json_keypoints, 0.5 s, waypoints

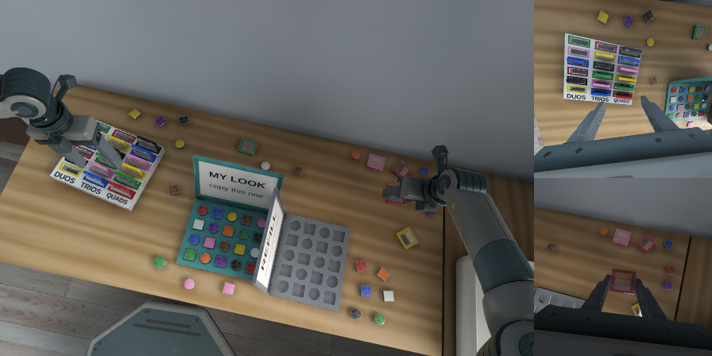R 621 -625 99, 26 9 -96, 2 -100 -9, 55. L 555 140 164, -4 -16 -99, 8 -99 15, 82. Camera 251 -254 978, 38 -2 -93, 14 -99 7
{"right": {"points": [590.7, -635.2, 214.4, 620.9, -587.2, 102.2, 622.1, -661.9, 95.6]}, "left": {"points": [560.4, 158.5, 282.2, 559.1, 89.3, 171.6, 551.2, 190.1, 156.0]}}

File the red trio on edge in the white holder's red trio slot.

{"right": {"points": [544.9, -541.8, 267.1, 587.6, -478.4, 169.2, 581.8, -538.7, 148.6]}, "left": {"points": [576.5, 60.9, 335.5, 585.7, -24.0, 236.9, 538.7, 63.0, 210.7]}}
